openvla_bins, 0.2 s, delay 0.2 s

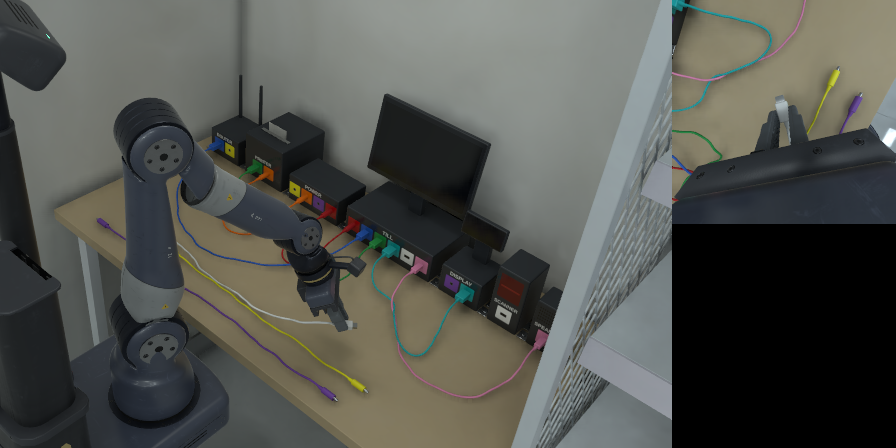R 10 181 1548, 35 74 57, -4 62 -78, 16. Base. Camera 1969, 8 -79 -61

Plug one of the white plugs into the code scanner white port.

172 130 131 131 99 106 0 128 128 128
